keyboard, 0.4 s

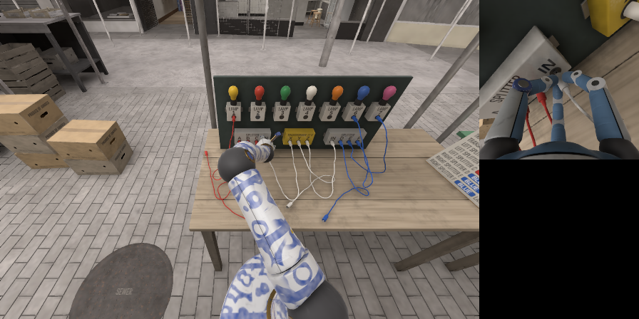R 140 666 764, 13 52 85, 32 78 -53, 10, tips 0 -10 144, 14 6 146, -13 4 146. Base. Head 0 46. Camera 773, 0 72 70, 100 0 0

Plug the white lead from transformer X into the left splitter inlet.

> r1 w3 x10 middle 0 1 0
